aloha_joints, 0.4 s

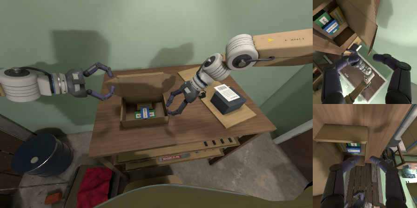R joints 106 39 -117 106 -36 18 -16, 399 -115 131, 1 58 -81, -100 1 -1, 24, tips 0 -20 146, 0 20 146. L joints 99 54 -106 116 -14 2 -51, 462 94 249, 40 -82 -41, 72 1 70, 30, tips 0 26 130, 0 -20 131. Torso joints 528. Base. Head -9 50. Camera 96 -11 543, 63 -9 -77, -15 -99 0
[1.722, 0.949, -1.843, 2.033, -0.237, 0.038, -0.890, 0.24, 0.000, 0.026, 0.130, 0.000, -0.020, 0.131, 1.852, 0.676, -2.035, 1.857, -0.626, 0.322, -0.277, 0.19, 0.000, -0.020, 0.146, 0.000, 0.020, 0.146, 0.528, 0.000, 0.000, 0.000, -0.149, 0.881]

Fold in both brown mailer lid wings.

[1.730, 0.922, -1.815, 1.569, -0.450, 0.639, -0.552, 0.19, 0.000, 0.020, 0.130, 0.000, -0.021, 0.131, 1.841, 0.858, -2.005, 1.624, -0.564, 0.628, -0.436, 0.19, 0.000, -0.020, 0.145, 0.000, 0.020, 0.146, 0.528, 0.000, 0.000, 0.000, -0.146, 0.880]
